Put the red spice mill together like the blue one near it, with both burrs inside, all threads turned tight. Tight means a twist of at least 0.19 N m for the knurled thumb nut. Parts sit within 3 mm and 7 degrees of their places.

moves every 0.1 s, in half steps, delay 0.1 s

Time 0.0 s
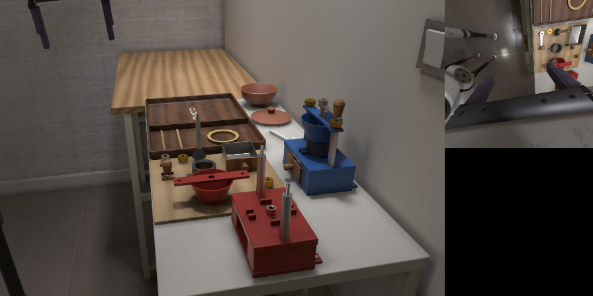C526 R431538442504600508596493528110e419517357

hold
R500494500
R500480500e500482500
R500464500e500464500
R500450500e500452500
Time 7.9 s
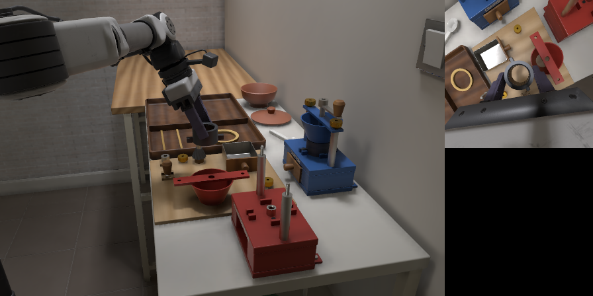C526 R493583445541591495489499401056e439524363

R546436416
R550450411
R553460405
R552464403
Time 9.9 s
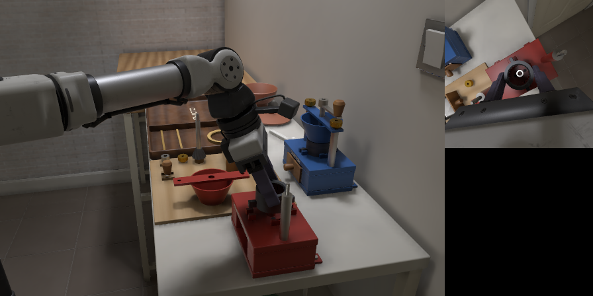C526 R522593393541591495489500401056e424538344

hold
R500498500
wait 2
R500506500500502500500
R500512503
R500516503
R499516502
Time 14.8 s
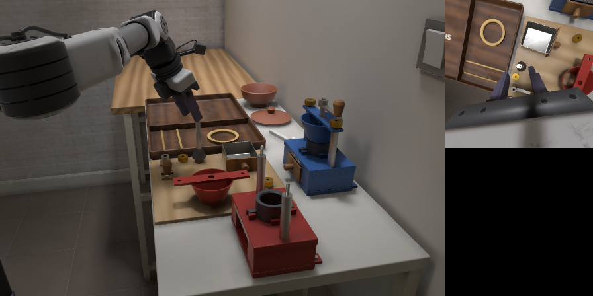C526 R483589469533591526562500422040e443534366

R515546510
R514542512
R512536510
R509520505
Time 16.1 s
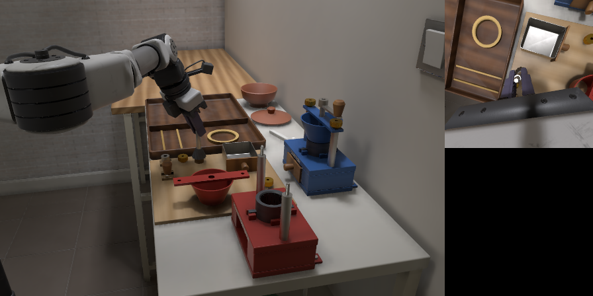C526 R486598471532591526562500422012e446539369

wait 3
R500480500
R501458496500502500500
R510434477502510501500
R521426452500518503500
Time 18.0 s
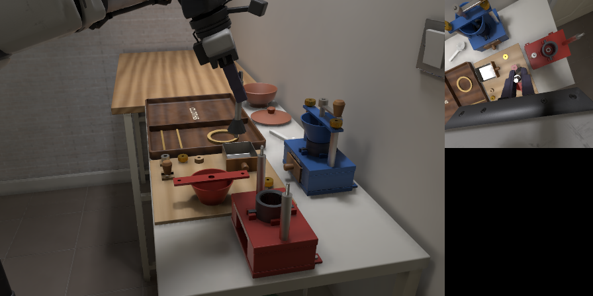C526 R511557417536593498494500400012e428517354

R544468403500538494500
R544486403500536494500
R534516424500528494500
R522546450498518496500
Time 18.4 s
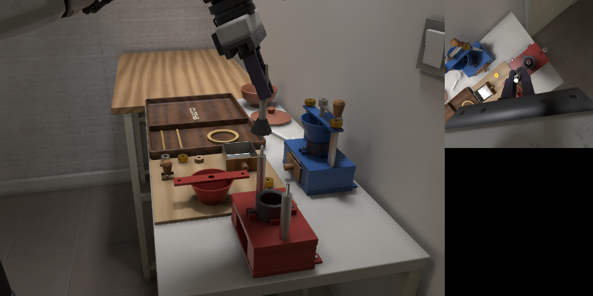C526 R521552397538592488469500405012e426515353

R511564478497510497500
R504568493
R500568500
R498566499
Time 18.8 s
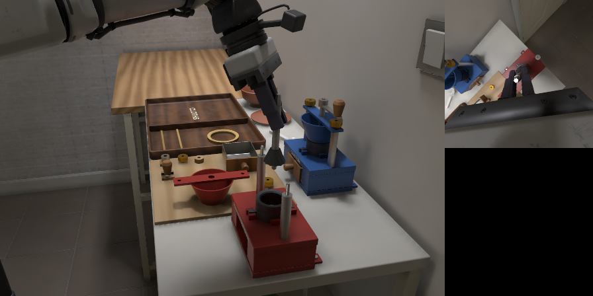C526 R523565393538591484463500407012e426521351

R498556499
R500542500
R500524500
R502510501
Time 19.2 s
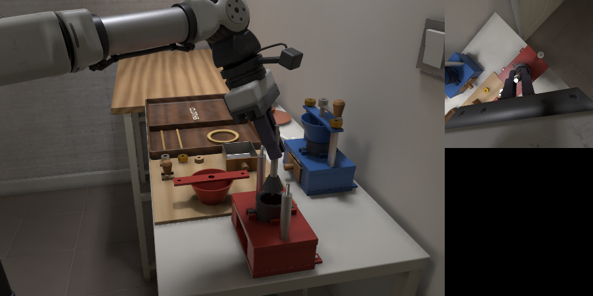C526 R523576393538591485463500407012e427525349

R499502502
hold
hold
hold
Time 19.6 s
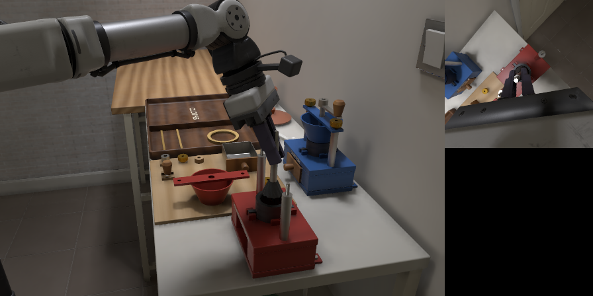C526 R523577393538591485463500407012e427526349

hold
R500510500
R498520499
R498524499e500520494
R498522499
R499522502
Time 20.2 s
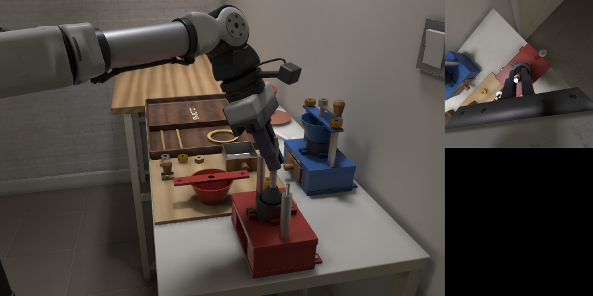C526 R522580392538591485463500407012e427529349

R499520502
R500512500
hold
hold
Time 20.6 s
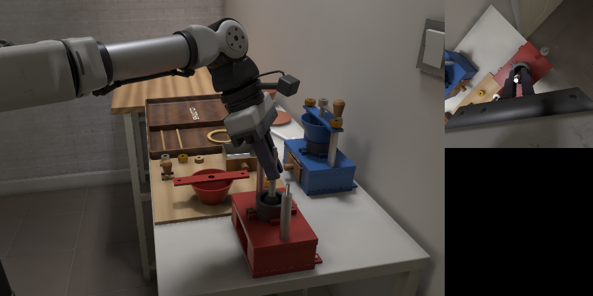C526 R522584393538591485463500407012e427530348

hold
R500500500500500500523
hold
hold
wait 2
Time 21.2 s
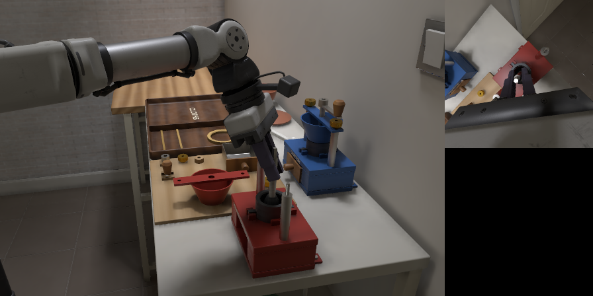C526 R522584393538591485463500407029e427530348

hold
hold
hold
hold
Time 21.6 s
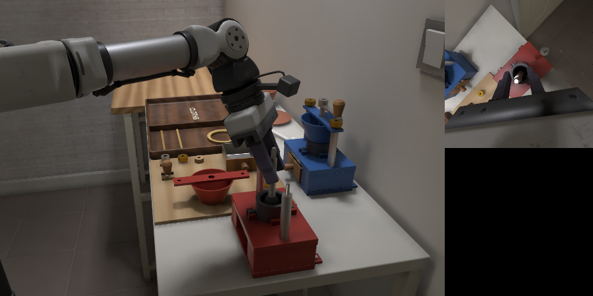C526 R522584393538591485463500407035e427530348

R492482503
R485462505
R481438507
R479424509500498500510
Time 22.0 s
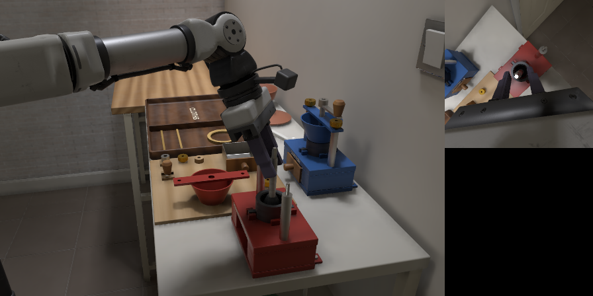C526 R520579393538591485463500407035e425526348

R481418513496486505500
R480426517489468509500
R479456524480442517500
R478490529473420522500
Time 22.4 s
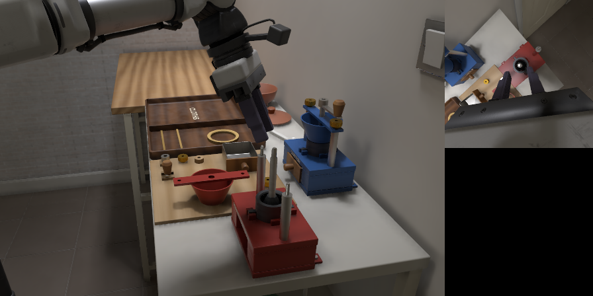C526 R516563396537592486478494403044e424519350

R478514531470408522500
R478524531470406522500
R478530531472406523500
R478532531475404523500
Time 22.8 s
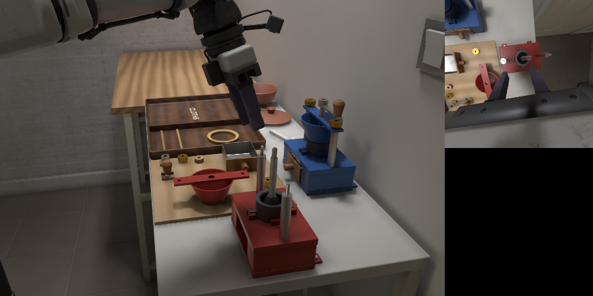C526 R512566402530595488543476413045e426519351

R478534531479404521500
R478536531480402520500
R478536531480402520500
R478536531481402518500
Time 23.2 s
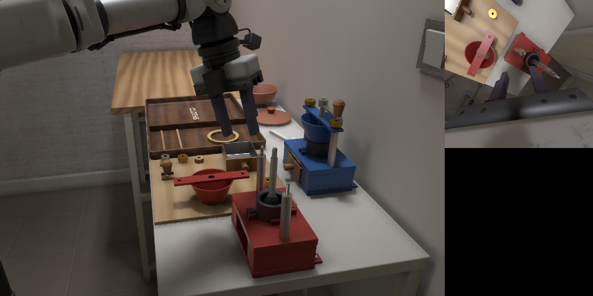C526 R507573409522597492591476466045e429523352

R479536530484402518500e516528506
R479536530487400518500
R478534531488400516500
R478534531490400515500
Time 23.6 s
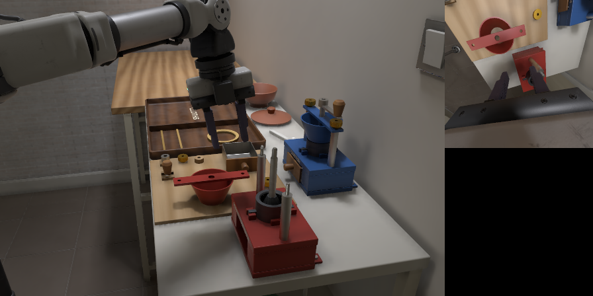C526 R503580415515599495592488536045e432528354

R478534531493400515500
R478536531493400515500
R479538530495402515500
R479540530497404513500
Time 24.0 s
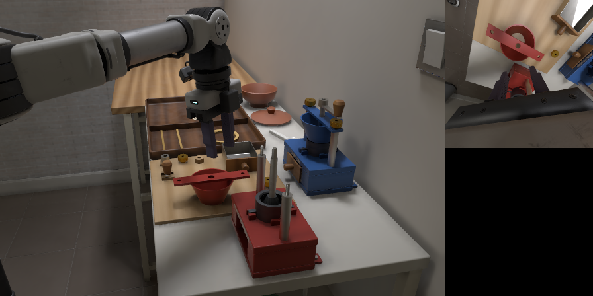C526 R498587422507600497546499589045e435533356

R482540527499414510500
R485540524501426508500
R490538515502450507500
R493536508502470504500
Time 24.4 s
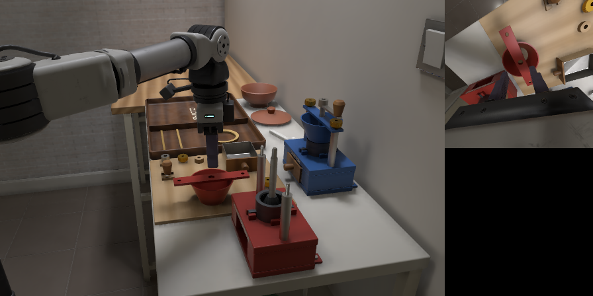C526 R494596427501600500490501600045e437538357

R497522503500486500500
hold
R500500500500500500500
R500500500
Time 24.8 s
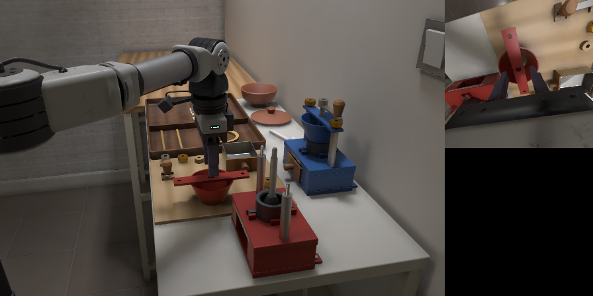C526 R494600428500600500481500598045e438540357

hold
hold
R500518500
R498534499
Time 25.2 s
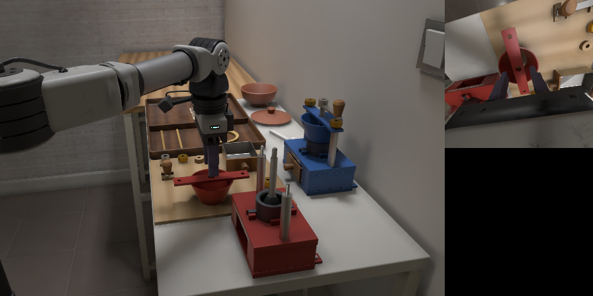C526 R494601428500600500481500598045e438540357

R498544499
R501538498
R500524500
R500508500
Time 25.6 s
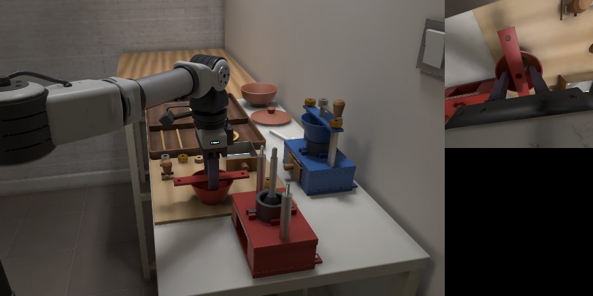C526 R494608428500600500481500598045e438544357

hold
R500498500500500500460
R500500500500500500460
R500500500500500500460
hold
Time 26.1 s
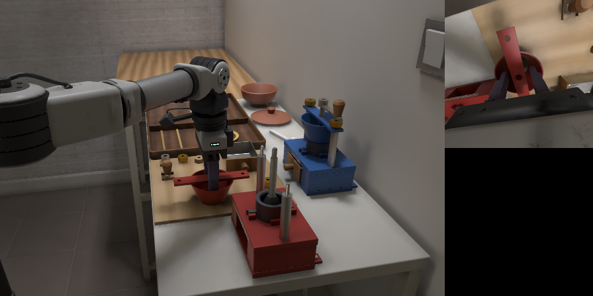C526 R494608428500600500481500598041e438544357

R500500500500500500460
hold
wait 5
R500480500
R500458500e497484497
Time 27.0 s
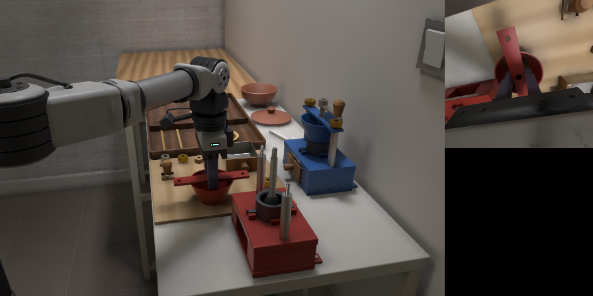C526 R494608428500600500481500598026e438544357

R500428500e499470502
R501408498500502500500e497462500
R509394489500514500500e496450502
R518394479500528500500
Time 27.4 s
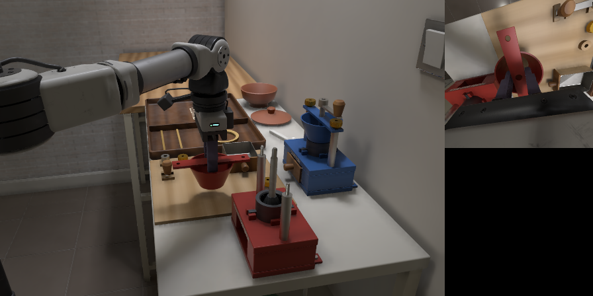C526 R494593427500600500483500598026e437536357

R527404465500546500500
R536412455500560500500
R540422447500568500500
R543432444500572500500
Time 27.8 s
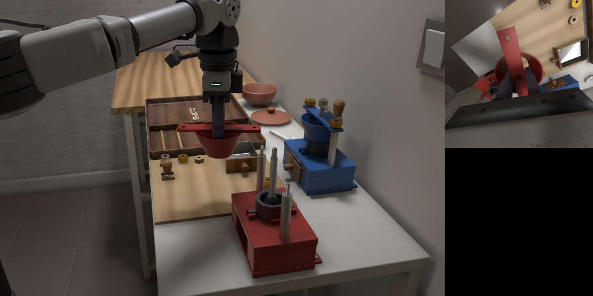C526 R500574419500600500518500598026e436526358

R544442443500574500500
R544448443500574500500
R544452443500574500500
R546456444498574499500
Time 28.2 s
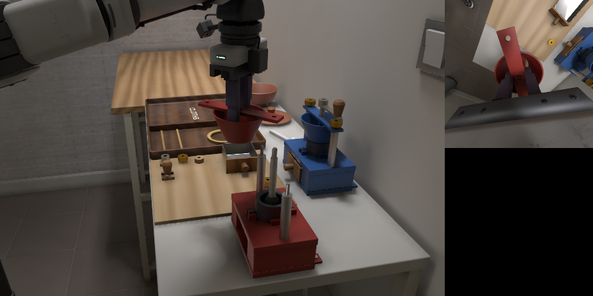C526 R509562408499600500566500575026e435520361

R544464443498574499500
R541474446498570499500
R534500455501558498500
R526526467501544498500
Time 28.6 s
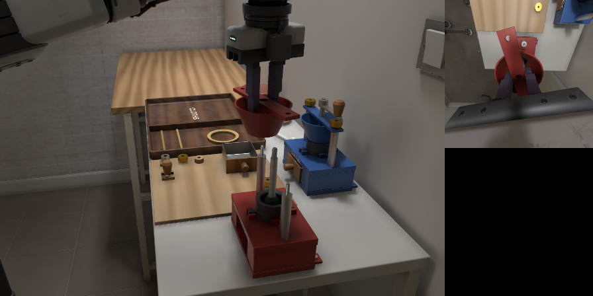C526 R518556397499600500594501533026e437517364

R514548481500524500500
R505558494
R500554500
R500542500
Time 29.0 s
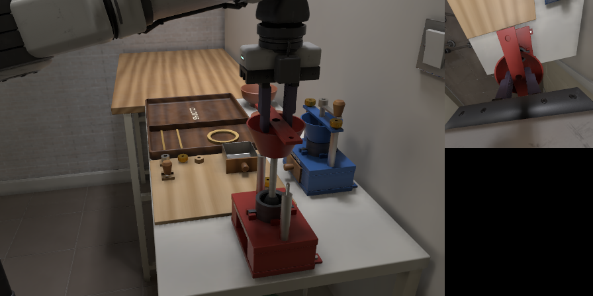C526 R521566393499600500598501519026e438522362

R500522500
hold
hold
hold
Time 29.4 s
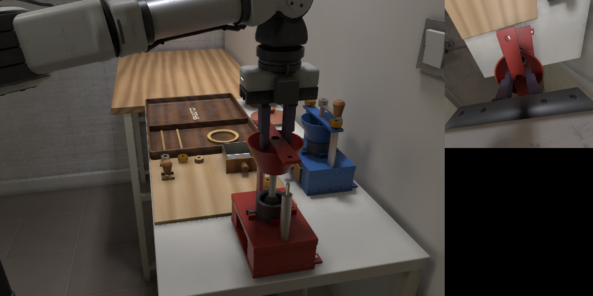C526 R521570393499600501598500519026e438524362

hold
R501510498
R503524500
R503530500
R500526500
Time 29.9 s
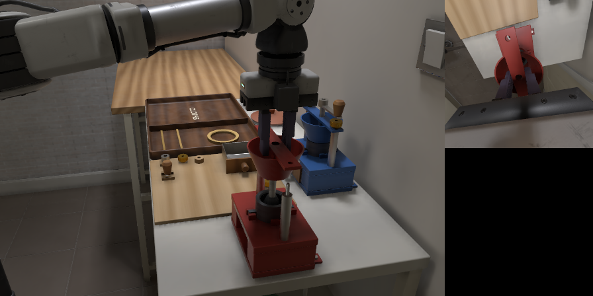C526 R522575393499600501598501519026e438526361

R498514499
R500504500500502500500
hold
R500498500
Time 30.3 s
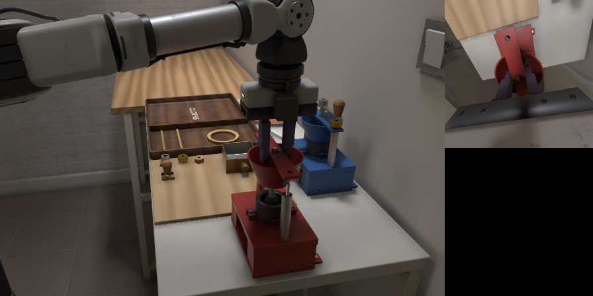C526 R522577393499600501598501518026e438527361

hold
hold
hold
R497504500
R496508502500498500500
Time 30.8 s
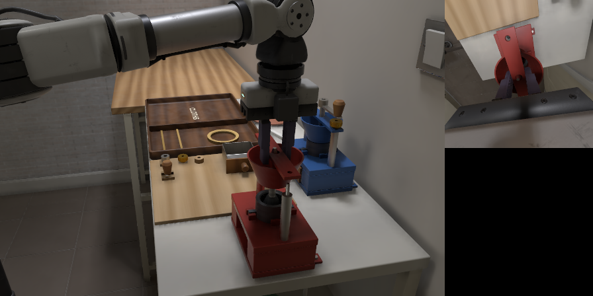C526 R521577393499600501598501518026e438527361

R496510502
R499510502
hold
hold
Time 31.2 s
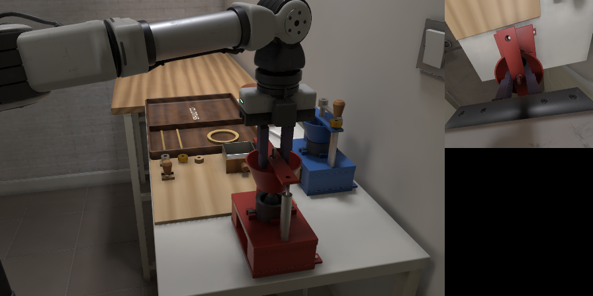C526 R521580393499600501598501519026e438528360

hold
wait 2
R497506500
R497514500
R499520502
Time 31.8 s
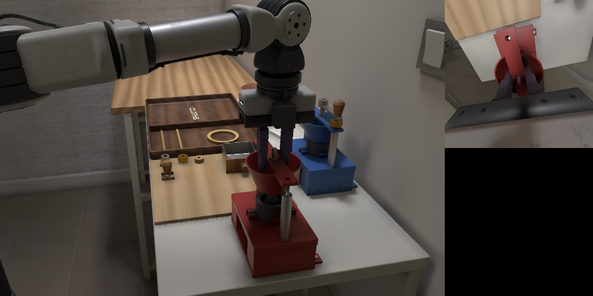C526 R521581393500600501598500519026e437529360

R499522502
R499526502
R499522502
R499510502
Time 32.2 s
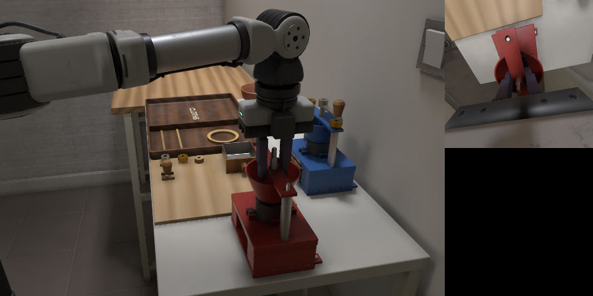C526 R521585393500600500598500519026e438531359

R499504502500500500500
hold
hold
R499502502502500501514
hold
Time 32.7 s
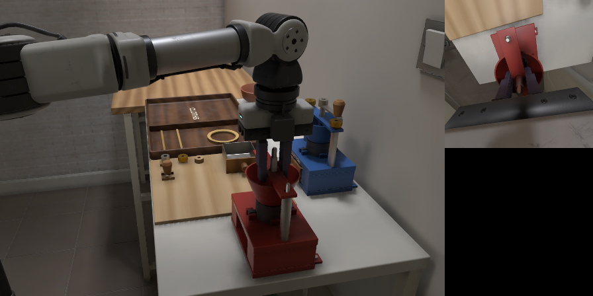C526 R521586393500600499598500519026e438530359

hold
R499502502
hold
hold
R500480500
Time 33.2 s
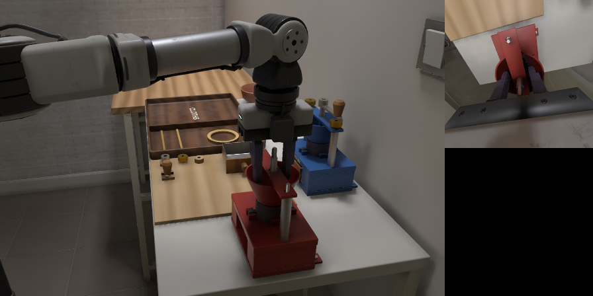C526 R521586394499600500598501519040e438531359

R500456500500500500496
R501428511500496500500
R502416525500488500500
R505424549500478500500
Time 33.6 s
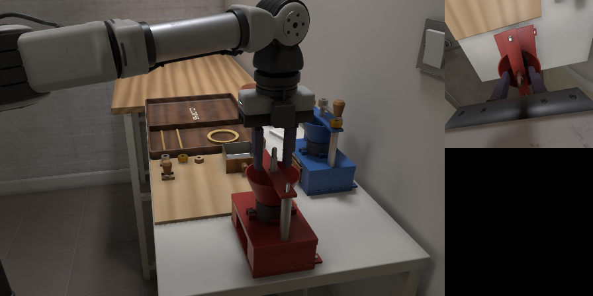C526 R521575395499600500598501521040e438525362

R506446569500468500500
R507472580500462500500
R509490582500460500500
R509504582500460500500
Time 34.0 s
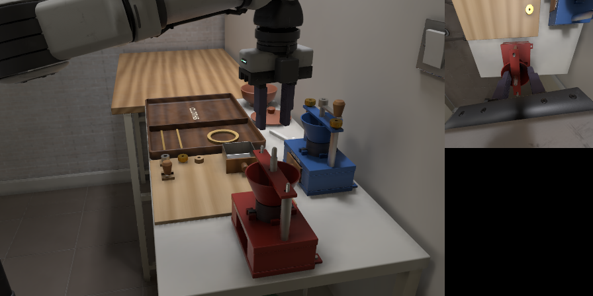C526 R522566409500600500590500543036e443522371

R509512582500460500500
R509520582500462500500
R509528582500462500500
R509546579501462498500
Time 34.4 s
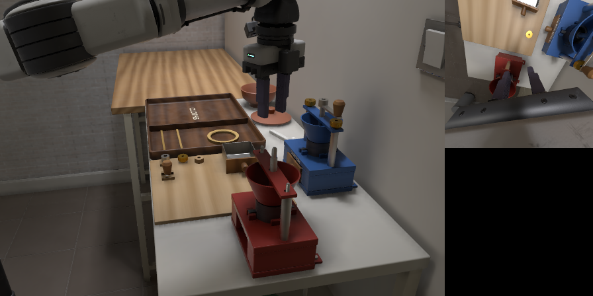C526 R524568426499600500575501567036e449524381

R508560570501466498500
R505566552500474500500
R504568532500484500500
R503568515
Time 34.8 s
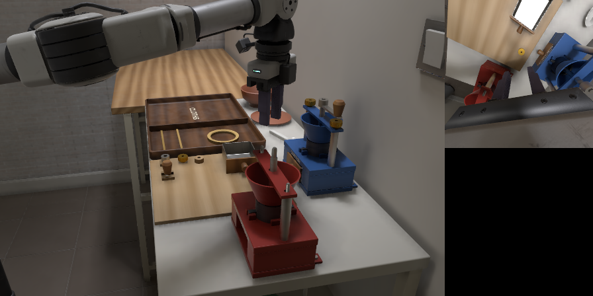C526 R525581439500600500558500581036e453531386

R500570506501498498500
R499570502
R500570500500500500500
R501570498
